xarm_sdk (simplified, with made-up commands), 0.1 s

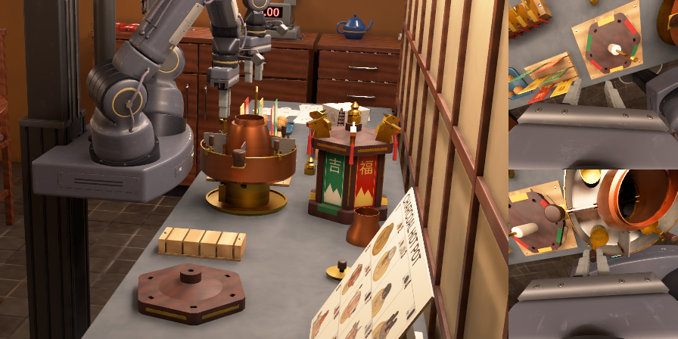R 247 124 215, 0 0 -100, -10 -99 0, 12. L 285 410 261, 0 0 -100, -41 -91 0, 44. Base. Camera 560 -1842 651, -11 95 -28, 99 13 4
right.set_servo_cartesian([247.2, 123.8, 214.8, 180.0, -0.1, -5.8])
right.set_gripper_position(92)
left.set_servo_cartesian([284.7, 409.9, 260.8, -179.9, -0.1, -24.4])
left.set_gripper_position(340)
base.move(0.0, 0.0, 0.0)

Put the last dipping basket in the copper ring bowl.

right.set_servo_cartesian([247.1, 124.0, 189.5, 180.1, -0.1, -5.8])
right.set_gripper_position(60)
left.set_servo_cartesian([284.6, 409.9, 260.9, -179.8, -0.1, -24.4])
base.move(0.0, -0.1, 0.0)
